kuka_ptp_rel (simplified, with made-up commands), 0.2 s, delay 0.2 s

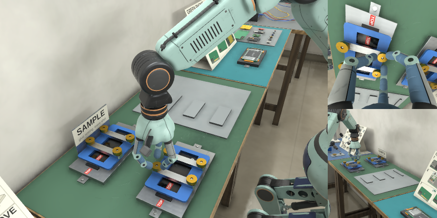R joints -44 32 83 -10 57 61, 395 386 65, 0 0 -100, 98 -22 0, 28, tips 0 -22 146, 20 6 145, -17 15 145. Torso joints 146. Base. Camera 137 805 554, 40 -73 -56, -88 -47 -2

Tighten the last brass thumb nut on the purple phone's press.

PTP_REL {A1 -0.88, A2 -5.28, A3 9.34, A4 -0.63, A5 -4.05, A6 -6.43}
GRIP(32.7)
SET_thumb({thumb_x 0.0, thumb_y -1.1, thumb_z 0.0})
SET_index({index_x 0.1, index_y 1.4, index_z 0.5})
SET_middle({middle_x -1.2, middle_y -0.6, middle_z 0.5})
